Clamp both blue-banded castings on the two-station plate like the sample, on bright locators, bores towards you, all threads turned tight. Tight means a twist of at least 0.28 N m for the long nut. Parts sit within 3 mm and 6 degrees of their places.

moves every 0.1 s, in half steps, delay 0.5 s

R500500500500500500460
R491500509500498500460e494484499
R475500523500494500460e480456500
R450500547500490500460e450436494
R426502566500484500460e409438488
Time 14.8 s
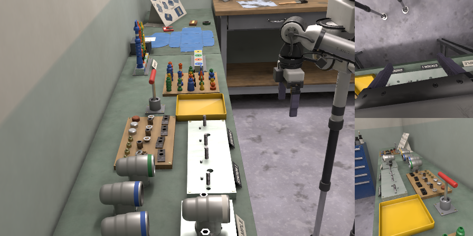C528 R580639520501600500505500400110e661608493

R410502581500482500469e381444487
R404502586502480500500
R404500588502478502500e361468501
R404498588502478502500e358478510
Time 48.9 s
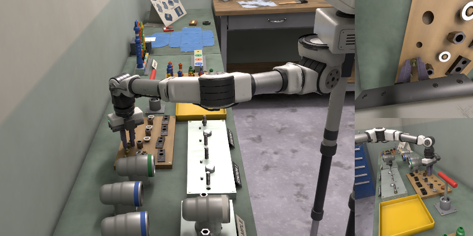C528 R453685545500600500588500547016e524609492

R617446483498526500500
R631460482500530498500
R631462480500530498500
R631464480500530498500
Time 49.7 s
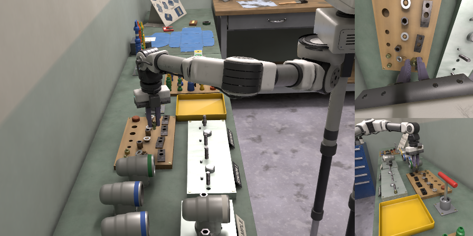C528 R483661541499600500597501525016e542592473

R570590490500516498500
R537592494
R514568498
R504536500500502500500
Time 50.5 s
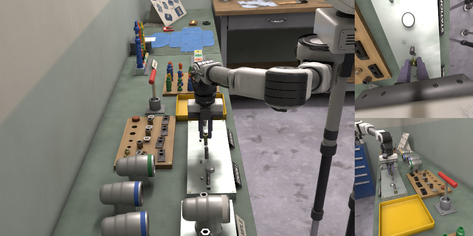C528 R519675536500600500600500497016e560596458

R498512502
R498514502
R498514500
R500514500
R500516500
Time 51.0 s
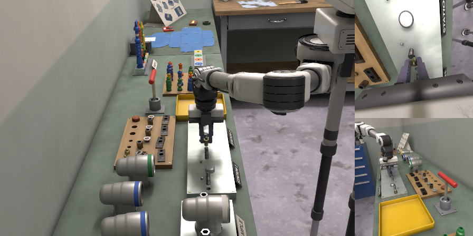C528 R519677536500600500600500497016e560597458

R500516500
R500510500
R500504500
hold
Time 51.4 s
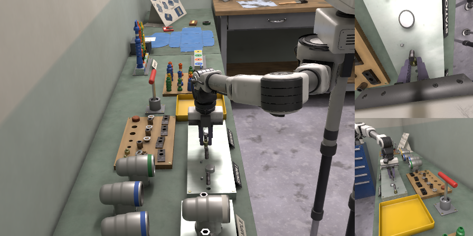C528 R519680536500600500600500497016e558598458

hold
R500500500500500500515
hold
hold
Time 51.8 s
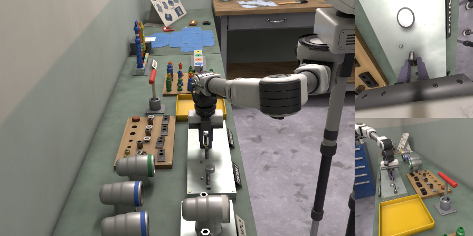C528 R519682536500600500600500497016e558599458

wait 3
R500496500
R500480500
R498458500500498500500
R484428500500496500500
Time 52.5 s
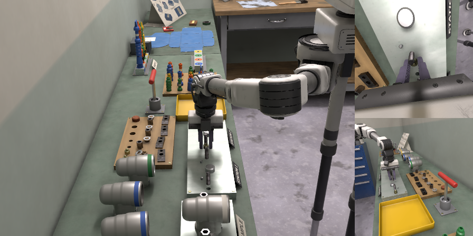C528 R519682536500600500600500497031e558599458

R464410500500492500500
R430418500500484500500
R401440499500478500500
R381464499500474500500
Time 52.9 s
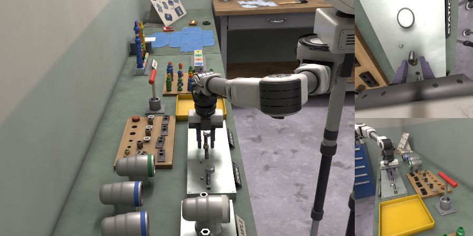C528 R519680536500600500600500497031e559597458

R373482498500472500500
R371498498500470500500
R371508498500470500500
R373516498500472502500
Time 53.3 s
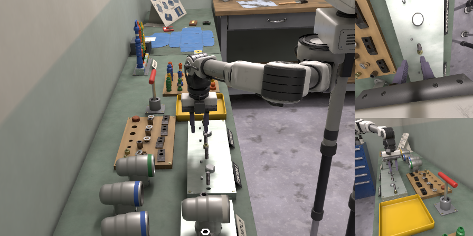C528 R509663536500600500600500505031e556590462

R376524496500472502500
R384540497500474502500
R400554499500478502500
R434560499500486502500
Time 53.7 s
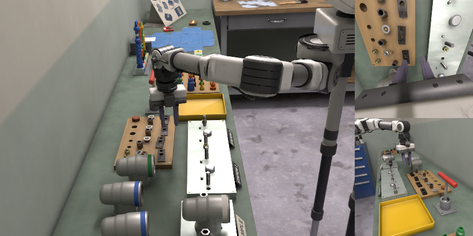C528 R480661535501600500596499528031e543592472

R468554498500492502500
R492532497
R498512500
hold
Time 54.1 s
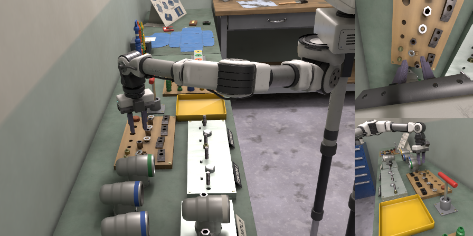C528 R459666535501600500590499543031e531600484

R500502500
hold
R500510500
R500522500
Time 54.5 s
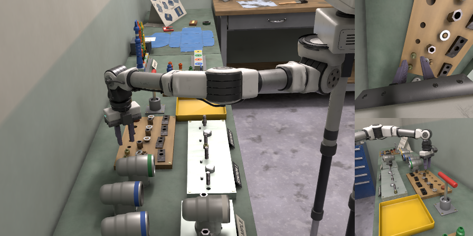C528 R453675535501600500588499548031e528604487

R500536500
R500542500
R500538500
R500528500
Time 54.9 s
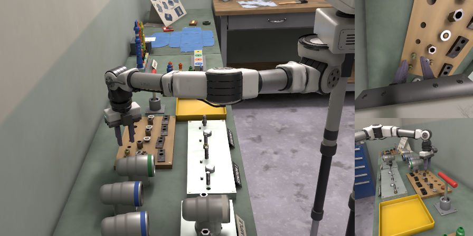C528 R453675535500600500588500547031e528604487

R500516500
hold
hold
R500498500500500500469
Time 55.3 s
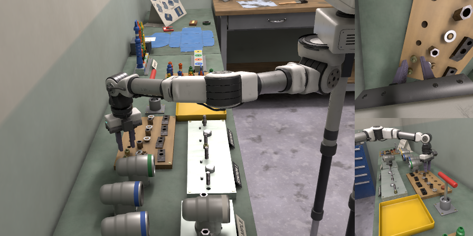C528 R453682535500600500588500547031e528608487

hold
hold
hold
hold
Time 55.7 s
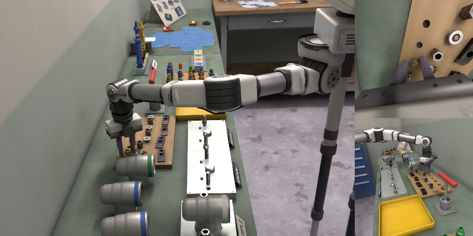C528 R453685535500600500588500547031e527609487

hold
hold
hold
R502480500
R504456498
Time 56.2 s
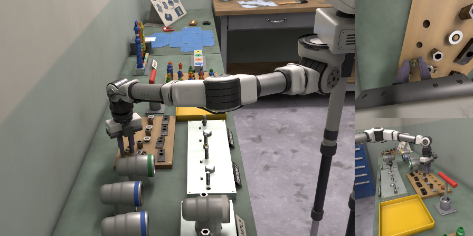C528 R453685535500600500588500547016e527609487

R519426496500504500500
R541412495500510500500
R572416490500516500500
R596432487500522500500
R612448484500526500500
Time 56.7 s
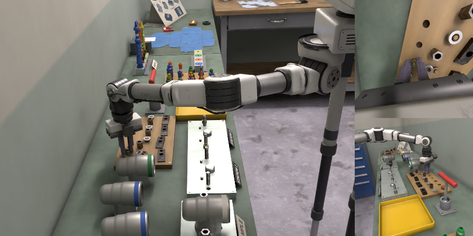C528 R453683535500600500588500547016e528607486

R619458483498526498500
R623466482498526498500
R623472482500528498500
R623476482500528498500e583488445
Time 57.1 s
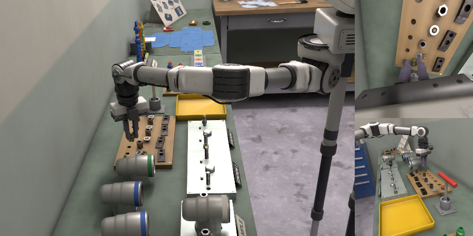C528 R466665533499600500592501538016e537596477

R623482484500528498500
R616510485500526498500
R602546485500524498500
R570582490500516498500
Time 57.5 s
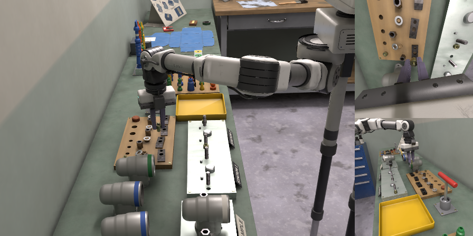C528 R487657530499600499597501522016e553589465

R539598494500510498500
R516586498
R506560499
R502530500
